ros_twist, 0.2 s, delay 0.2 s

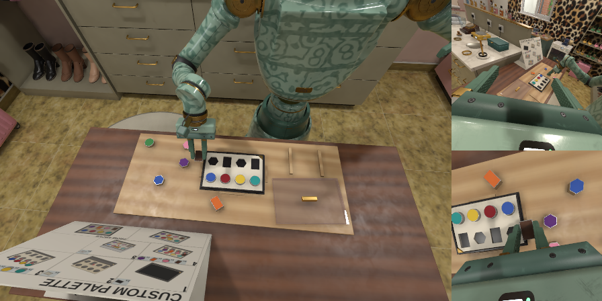R 447 -352 869, 42 1 -91, 4 -100 1, 26. L 401 207 1197, 54 -81 -22, -83 -55 -2, 110. Base. Camera 782 -223 1484, -50 -6 -86, -9 100 -2

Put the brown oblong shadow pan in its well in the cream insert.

right_twist: {linear: {x: -0.006, y: 0.230, z: -0.001}, angular: {x: -0.02, y: 0.00, z: -0.03}}
right_gripper: {position: 0.001}
left_twist: {linear: {x: 0.000, y: 0.000, z: 0.000}, angular: {x: 0.00, y: 0.00, z: 0.00}}
left_gripper: {position: 0.110}
cmd_vel: {linear: {x: 0.000, y: 0.000}, angular: {z: 0.00}}
